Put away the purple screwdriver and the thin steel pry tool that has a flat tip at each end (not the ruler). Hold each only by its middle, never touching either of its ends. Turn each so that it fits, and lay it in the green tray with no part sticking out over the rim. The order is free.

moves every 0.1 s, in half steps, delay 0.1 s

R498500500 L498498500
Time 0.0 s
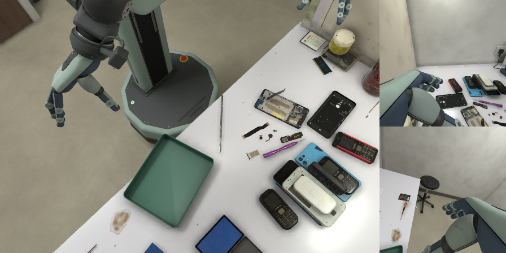C566 R443614310509591461403499474081t513490603i518589604m503590605r489590602e426559382 L567642389462565434413499549080t513510603i518411604m503411605r489410602e560599502

Rm500499500
Ri498500500m500484499r500491501
Ri496500500m500463488r500464495
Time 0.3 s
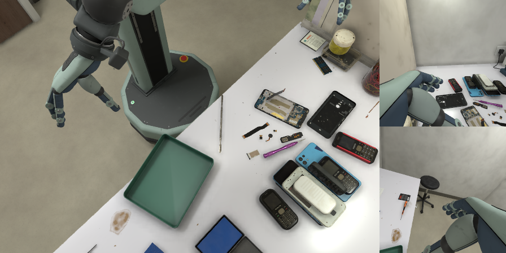C566 R443615310509591461403499474081t513490603i517589604m503585605r489588603e426559382 L567642389462565434413499549080t513510603i518411604m503411605r489410602e560599502

Ri496500500m501453468r502447473
Ri497500500m502465463r502458456
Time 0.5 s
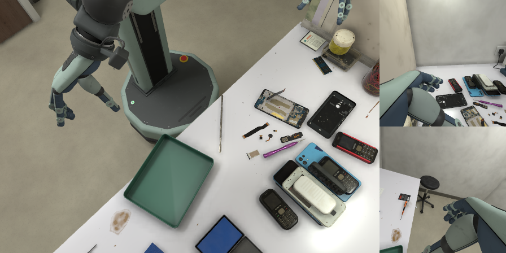C566 R443615310509591461403499474073t513490603i515589604m503561599r489564601e426559382 L567642389462565434413499549080t513510603i518411604m503411605r489410602e560599502

Rm501485474
hold
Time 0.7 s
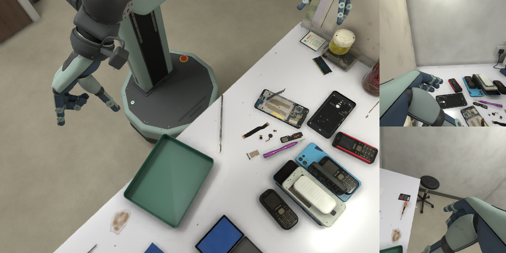C566 R443615310509591461403499474061t513490603i513589604m505538572r491534568e426559382 L567642389462565434413499549080t513510603i518411604m503411605r489410602e560599502

Rm500499495r500499494
Rm500500496r500500496
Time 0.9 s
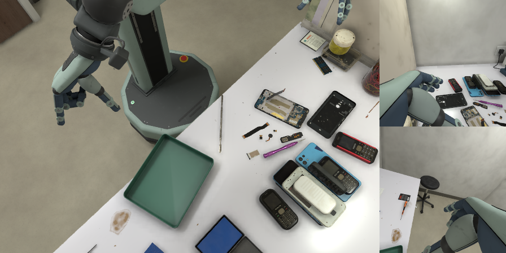C566 R443615310509591461403499474061t513489603i513589604m505537566r491534559e426559382 L567642389462565434413499549080t513510603i518411604m503411605r489410602e560599502

R500502500498496500500t500503501i500497501
R505506497496490501500t500507501i500493501e489504488
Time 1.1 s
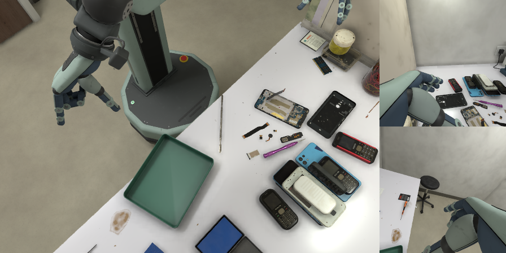C566 R444615310509591460404498473060t513490603i513588604m505537563r491533556e426559382 L567642389462565434413499549080t513510603i518411604m503411605r489410602e560599502

R513512491493482504500t500509499i500491498e481506477
R518516486489474504500t500510494i500490493e476508472
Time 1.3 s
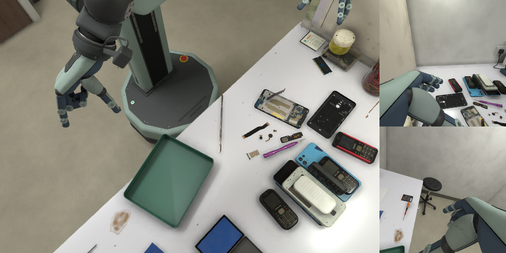C566 R445616309511590458406496467050t513496604i513581605m505537563r491534556e423559380 L567642389462565434413499549080t513510603i518411604m503411605r489410602e560599502

R521520485487470505500t500511489i500491489e472512471
R525520485485466505500t500511488i500491489e472512473
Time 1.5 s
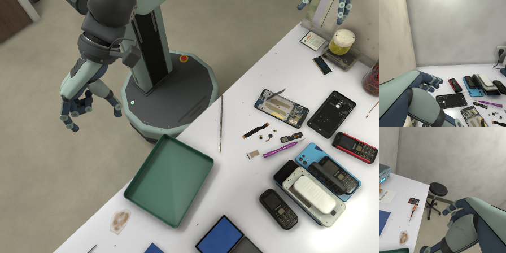C566 R448618307514588455410492457039t513504599i513574598m505537563r491534556e420560377 L567642389462565434413499550080t513510603i518411604m503411605r489410602e560599502

R525520485485466505500t500510491i500491493e479510478
R526520487484466503500t501510496i501491497
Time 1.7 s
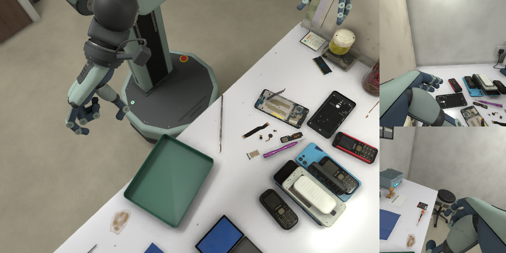C566 R451620305518586452417487446029t513510592i513568592m505537563r491534556e417561375 L567642389462565434413499549080t513510603i518411604m503411605r489410602e560599502

R528522488484466503500t501510499i501490500
R529520490485468505500t501510500i501495500
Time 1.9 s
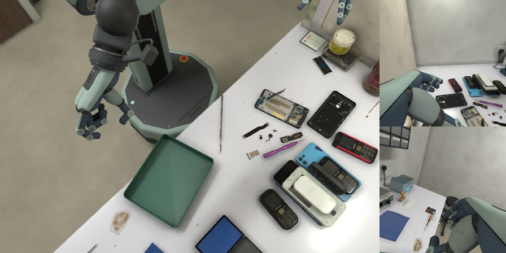C566 R454622304522584450423484439023t513515591i514564591m505537563r491534556e416562374 L567642389462565434413499549080t513510603i518411604m503411605r489410602e560599502

R529522492487466505500i501495500
R531522494487466505500t500501500i500497499r500500499
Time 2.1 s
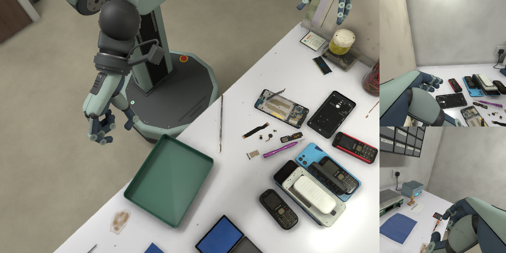C566 R458625302527581449434477429014t514522591i514559592m505537563r491534556e414563372 L567642389462565434413499549080t513510603i518411604m503411605r489410602e560599502

R532520496485466505500t500503497i502489495m501500498r500500498
R531520500485466505500t500495499i500498500m501500500r501500500
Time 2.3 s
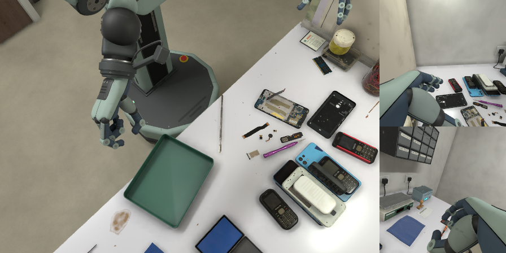C566 R462627301532579448444472422011t514522590i515555590m505537562r491534555e414564370 L567642389462565434413499549080t513510603i518411604m503411605r489410602e560599502

R531520502485466505500t500499500
R531520504485466505500t500501500i499500501
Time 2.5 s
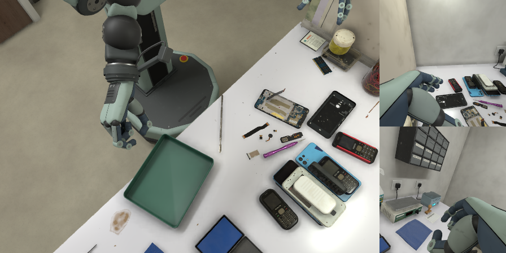C566 R466629301537577448455466417013t514520590i515555591m506537562r492534555e413565368 L567642389462565434413499549080t513510603i518411604m503411605r489410602e560599502

R532520506485466505500t501512497i502490496m500500498r500500498
R534522507485468505500t500500501i500501500m499500500r499500500e485522466
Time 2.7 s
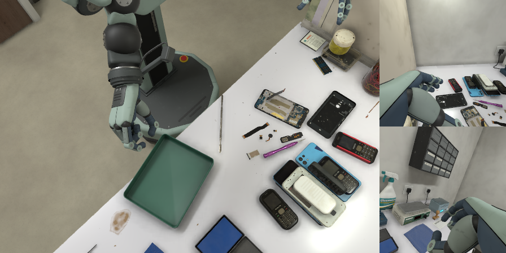C566 R470632302542575449467460414007t514524589i515552590m506537562r492534555e411567366 L567642389462565434413499549080t513510603i518411604m503411605r489410602e560599502

R535522509485466505500t500499501i499504502e481528465
R533524514487466505500e472530465
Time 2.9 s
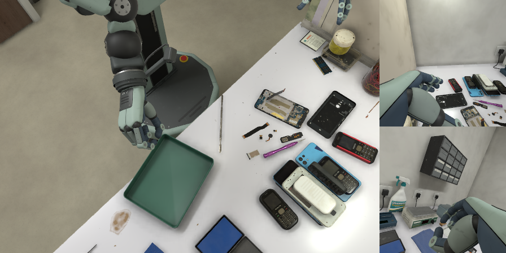C566 R474634303547573450479454413008t514524590i515553591m505537562r491534555e409570362 L567642389462565434413499549080t513510603i518411604m503411605r489410602e560599502

R532524516487466505500
R532524518485466505500t500499500
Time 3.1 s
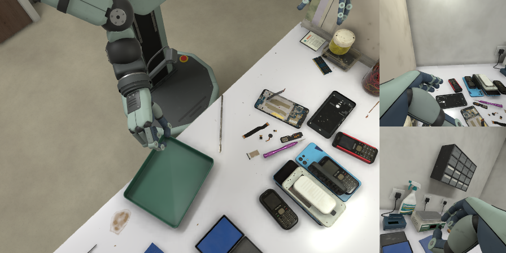C566 R477636304550572452488451414010t514524590i514555592m505537562r491534556e408571361 L567642389462565434413499549080t513510603i518411604m503411605r489410602e560599502

R530524518485466505500
R529526521487466505500
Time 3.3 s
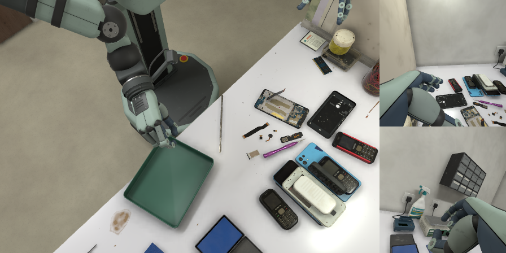C566 R481639306554571455501446416010t514523590i514555592m505537562r491534556e403576356 L567642389462565434413499549080t513510603i518411604m503411605r489410602e560599502

R527526523485466505500
R528526527485464505500
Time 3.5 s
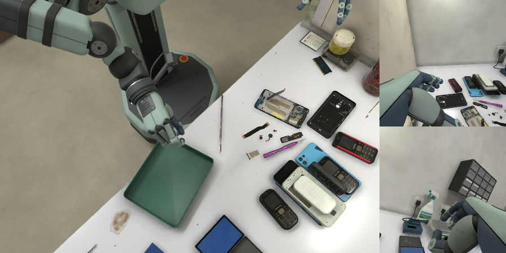C566 R486643309559570459515441421010t514523590i514555592m505537562r491534556e391590350 L567642389462565434413499550080t513510603i518411604m503411605r489410602e560599502

R528526529485464505500
R528524529485464505500
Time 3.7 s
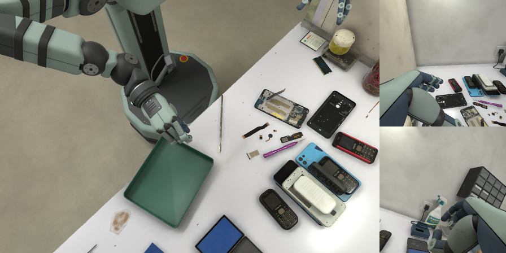C566 R489646311562569463526437427010t514523590i514555592m505537562r491534556e386599347 L567642389462565434413499550080t513510603i518411604m503411605r489410602e560599502

R526528529485464505500
R523528530485464505500
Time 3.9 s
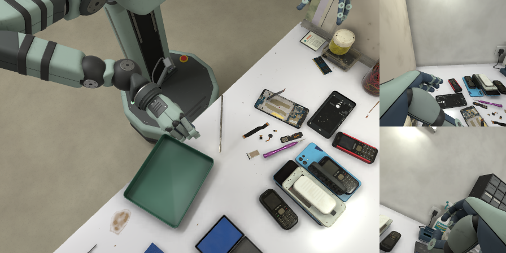C566 R491648314565569467534435432010t514523590i514555592m505537562r491534556e386603345 L567642389462565434413499549080t513510603i518411604m503411605r489410602e560599502

R521530532485464505500
R519532535484466503500
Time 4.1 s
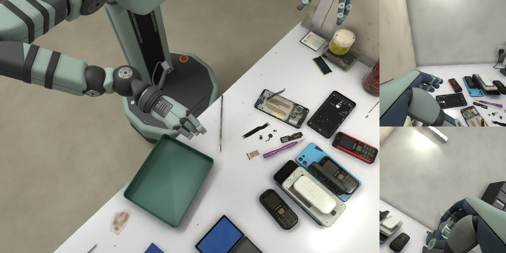C566 R494652317567568471544432442010t514523590i514555592m505537562r491534556e385608344 L567642389462565434413499549080t513510603i518411604m503411605r489410602e560599502

R518532537484466503500
R515532536485464505500
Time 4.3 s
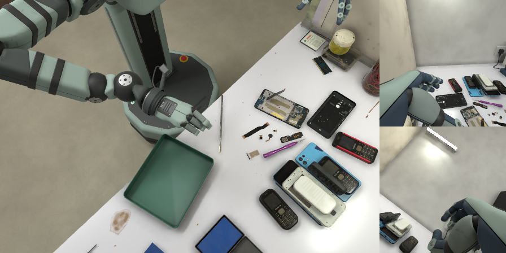C566 R496656321569568476552430452010t514523590i514555592m505537562r491534556e386610342 L567642389462565434413499549080t513510603i518411604m503411605r489410602e560599502

R514534536485464507500
R512536536485466507500
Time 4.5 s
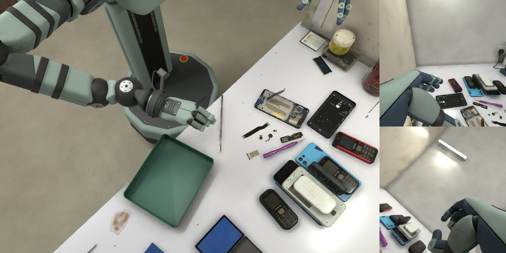C566 R498660326571569483562429467010t514523590i514555592m505537562r491534556e389612340 L567642389462565434413499549080t513510603i518411604m503411605r489410602e560599502

R512538536485466505500
R510538539485466505500
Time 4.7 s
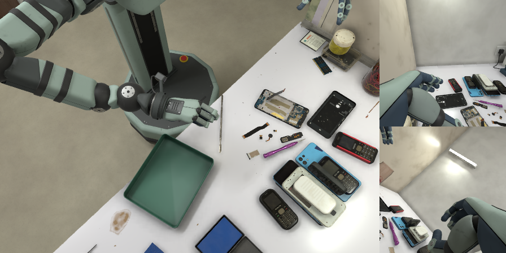C566 R500664329571569487566428476010t514523590i514555592m505537562r491534556e391612340 L567642389462565434413499549080t513510603i518411604m503411605r489410602e560599502

R508540537489468508500
R508544537497468515500
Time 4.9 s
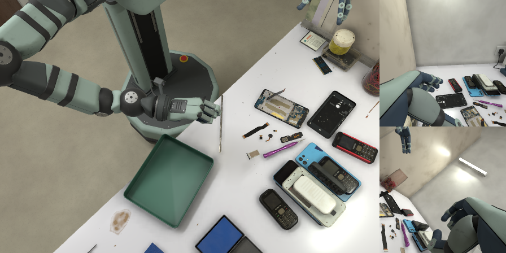C566 R501668333570570492570429488010t514523590i514555592m505537562r491534556e394613338 L567642389462565434413499549080t513510603i518411604m503411605r489410602e560599502

R511546532504472522500
R513544524512480526500
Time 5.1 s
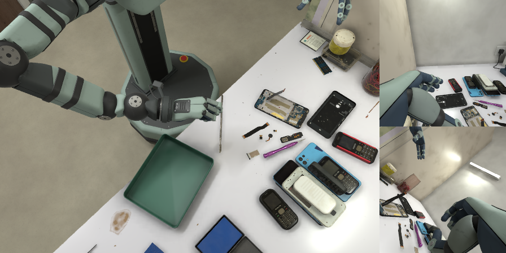C566 R502673337566575500575434497010t514523590i514555592m505537562r491534556e398612337 L567642389462565434413499549080t513510603i518411604m503411605r489410602e560599502

R512540520516486529500
R511536516519490531500
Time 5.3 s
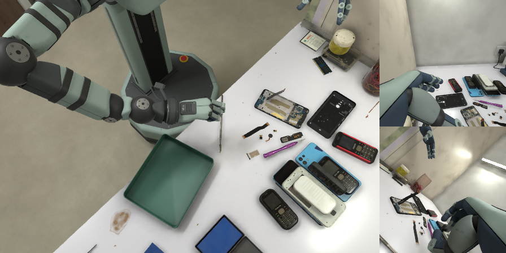C566 R503680340555583510583445499010t514523590i514555592m505537562r491534556e406608336 L567642389462565434413499549080t513510603i518411604m503411605r489410602e560599502

R513534512519494531500
R512534510521496530500e547488499
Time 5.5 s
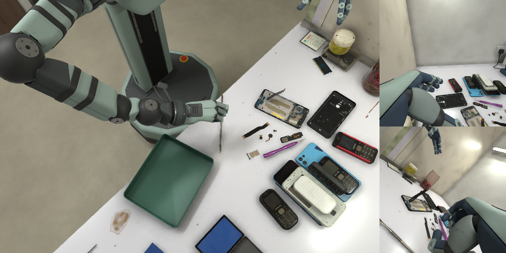C566 R504684342545588518589455498010t514523590i514555592m505537562r491534556e412606336 L567642389462565434413499549080t513510603i518411604m503411605r489410602e560599502

R512532508521498530500
R511530506521500530500
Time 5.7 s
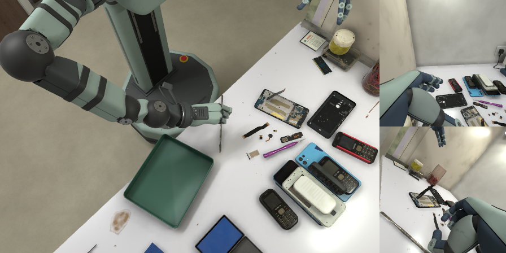C566 R505687343537590524593463496010t514523590i514555592m505537562r491534556e414605335 L567642389462565434413499549080t513510603i518411604m503411605r489410602e560599502

R511528506521500530500
R511526506520500529500
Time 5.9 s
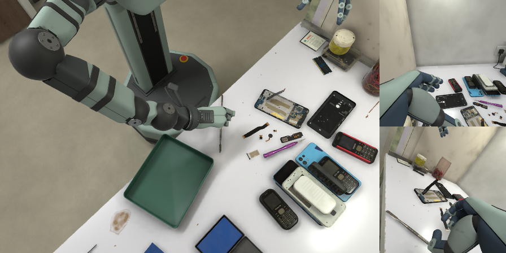C566 R507691344523591533597478493010t514523590i514555592m505537562r491534556e423604336 L567642389462565434413499549080t513510603i518411604m503411605r489410602e560599502

R509520504515500523500
R505514503510500516500
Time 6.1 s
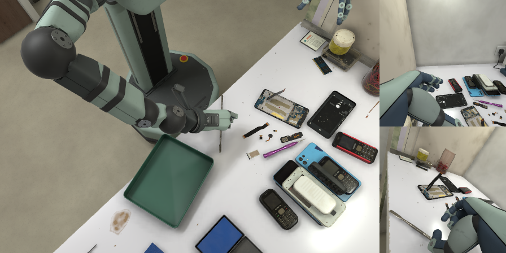C566 R508694344515591539599488492010t514523590i514555592m505537562r491534556e427604336 L567642389462565434413499549080t513510603i518411604m503411605r489410602e560599502

R500508502506500509500
hold
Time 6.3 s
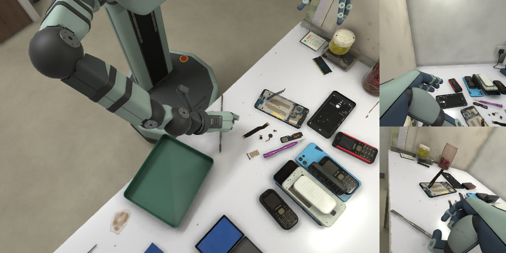C566 R508695344511590541599492491010t514523590i514555592m505537562r491534556e429605336 L567642389462565434413499549080t513510603i518411604m503411605r489410602e560599502

hold
hold
R500500502500500500500
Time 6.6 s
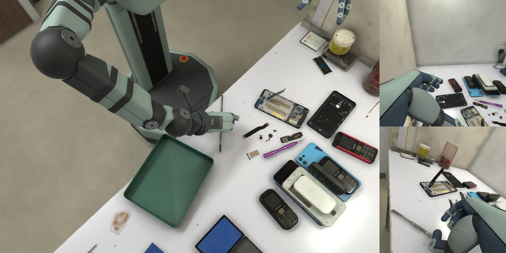C566 R508695344511590541599492491010t514523590i514555592m505537562r491534556e429605336 L567642389462565434413499549080t513510603i518411604m503411605r489410602e560599502

hold
R498502502
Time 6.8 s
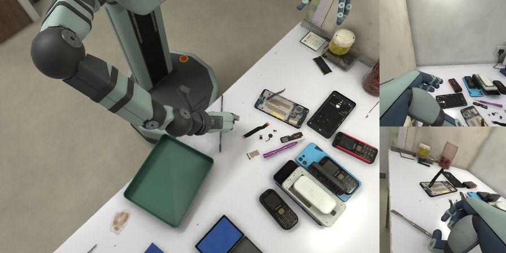C566 R508695344511590542599492491010t514523590i514555592m505537562r491534556e430605336 L567642389462565434413499549080t513510603i518411604m503411605r489410602e560599502

R497506505
R497508507500498500500
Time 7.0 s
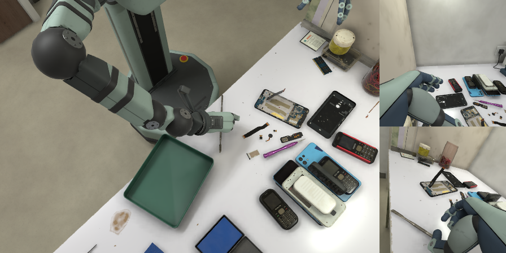C566 R508696345511590542599492491010t514523590i514555592m505537562r491534556e430605336 L567642389462565434413499549080t513510603i518411604m503411605r489410602e560599502

R499508506
R499508504
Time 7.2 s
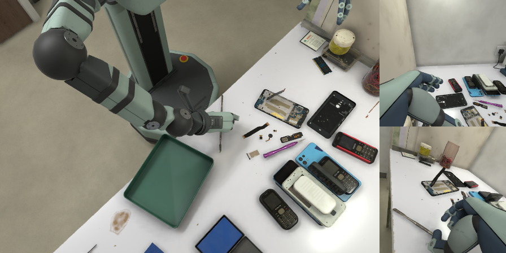C566 R508697345510590542599492492010t514523590i514555592m505537562r491534556e430606336 L567642389462565434413499549080t513510603i518411604m503411605r489410602e560599502

R499506504
R499506504
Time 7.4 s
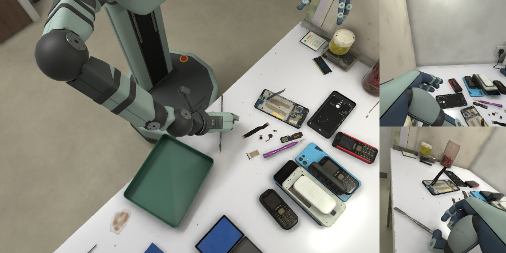C566 R508698346510590542599492492010t514523590i514555592m505537562r491534556e431606336 L567642389462565434413499549080t513510603i518411604m503411605r489410602e560599502

R499506504
R499508504
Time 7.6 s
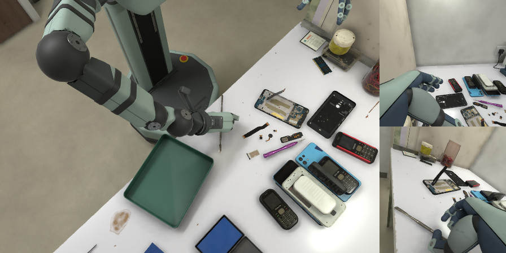C566 R508699346510590542599492492010t514523590i514555592m505537562r491534556e431607336 L567642389462565434413499549080t513510603i518411604m503411605r489410602e560599502

R499508504500498500500
R498508502
